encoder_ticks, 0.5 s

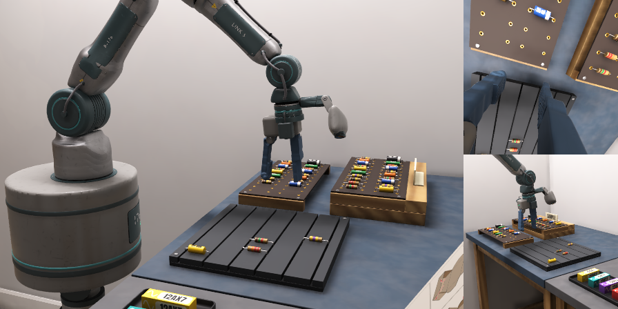R joints 17 30 103 -1 40 96, 576 -172 77, 11 -4 -99, 91 -39 12, 60. Torso joints 161. Camera 392 -1283 394, 3 97 -23, 100 -3 -1
2245,2388,3215,2041,2509,3141,60,161

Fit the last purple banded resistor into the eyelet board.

2359,2472,3069,2058,2564,3015,60,161
